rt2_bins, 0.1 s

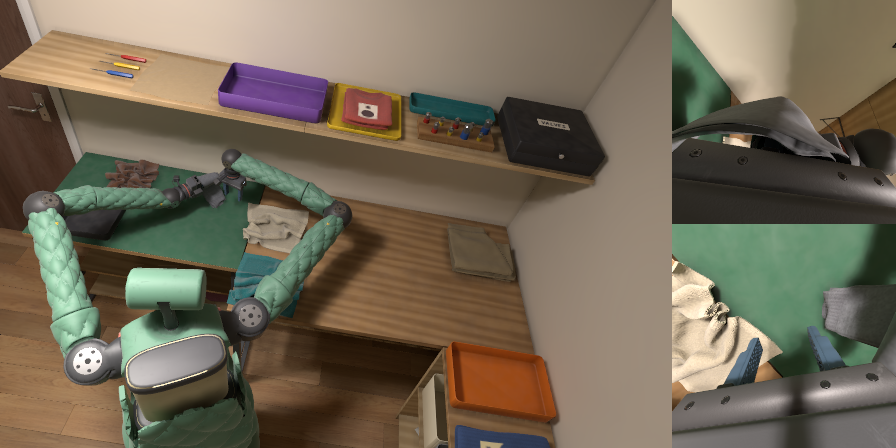R 742 -354 118, 0 0 -100, 75 66 0, 60. L 838 -285 153, 33 -94 9, -31 -2 95, 4. Base. Camera -683 -39 1547, 58 -36 -73, -38 -91 15

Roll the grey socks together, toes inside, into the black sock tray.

0 128 128 128 128 128 128 115 129 128 129 132 116 128 248 128 128 128
